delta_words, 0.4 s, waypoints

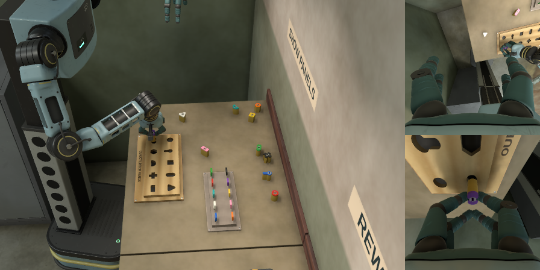R -194 1190 1302, -3 91 42, -100 0 -6, 8, tips 19 -12 130, 19 13 130, -19 5 127, -19 -5 127. L -97 811 1511, 0 100 0, -16 0 -99, 112, tips 19 66 131, 19 -66 131, -19 -66 131, -19 66 131. Base. Camera 1255, 0 68 73, 100 1 0

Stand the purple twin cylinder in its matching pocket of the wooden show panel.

R right 1 down 5 near 2 close 8t500517492i500474486m500482489r500518489 L right 0 tipaway 0
